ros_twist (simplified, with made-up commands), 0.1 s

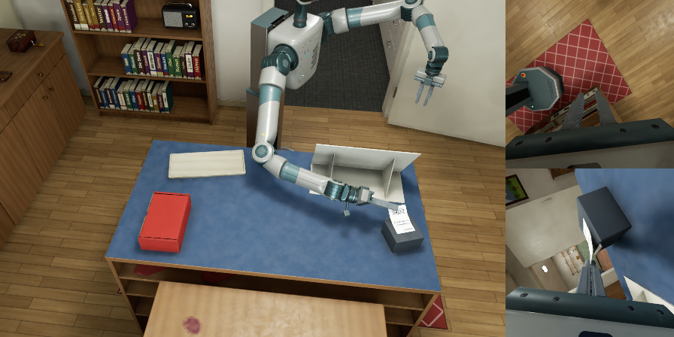R 807 -478 110, 88 41 -24, -41 39 -82, 0. L 679 167 188, 0 0 -100, 100 4 0, 28. Base. Camera 927 -1686 1429, -39 58 -72, 83 56 1

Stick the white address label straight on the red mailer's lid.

right_twist: {linear: {x: -0.111, y: -0.066, z: 0.193}, angular: {x: 0.00, y: 0.00, z: 0.00}}
right_gripper: {position: 0.000}
left_twist: {linear: {x: 0.000, y: 0.000, z: 0.000}, angular: {x: 0.00, y: 0.00, z: 0.00}}
left_gripper: {position: 0.028}
cmd_vel: {linear: {x: 0.000, y: 0.000}, angular: {z: 0.00}}
